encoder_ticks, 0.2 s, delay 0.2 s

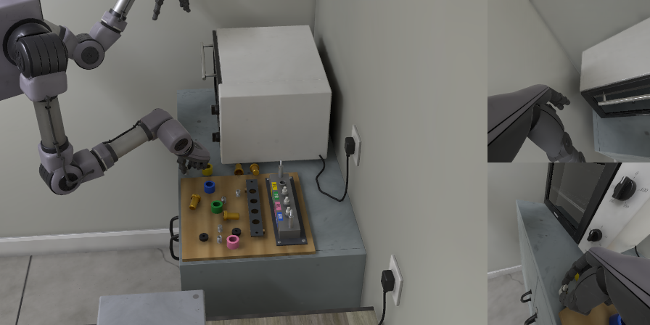R joints -6 -1 110 17 -74 -6, 424 -201 18, -11 23 -97, 98 18 -7, 2, tips 15 34 124, 21 58 125, 5 44 71, -11 40 63, -27 38 56. L joints 44 -13 97 -14 -103 -2, 616 192 327, 0 0 -100, -100 0 0, 96, tips 15 12 123, 26 -105 124, 5 -106 125, -16 -106 122, -40 -102 103. Torso joints 697. Base. Camera -442 -1766 1354, 45 66 -59, 82 -57 0
1981,2041,3301,2245,1211,1983,2,15,34,124,21,58,125,5,44,71,-11,40,63,-27,38,56,2544,1895,3148,1892,875,2030,96,15,12,123,26,-105,124,5,-106,125,-16,-106,122,-40,-102,103,697,0,0,2048

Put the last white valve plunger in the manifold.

2054,2175,3273,2360,1185,2036,0,16,41,122,21,51,123,5,44,66,-11,41,58,-27,38,54,2544,1895,3148,1892,875,2030,96,15,12,123,26,-105,124,5,-106,125,-16,-106,122,-40,-102,103,697,0,0,2048
